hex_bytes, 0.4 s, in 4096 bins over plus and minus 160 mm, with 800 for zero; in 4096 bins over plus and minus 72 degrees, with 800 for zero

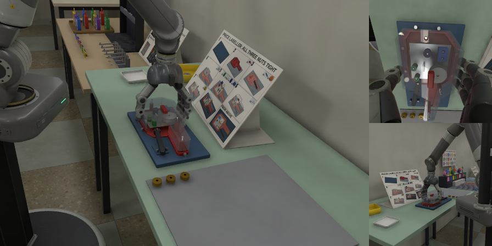R -25 524 950, 0 100 0, 92 0 39, 127, tips 0 -79 176, 30 72 179, 0 72 178, -30 72 178. Base. Camera 1450, 5 51 86, 100 -9 0

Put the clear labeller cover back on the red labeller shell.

80180187680080080042D800800800800800800800800800800800800800800800
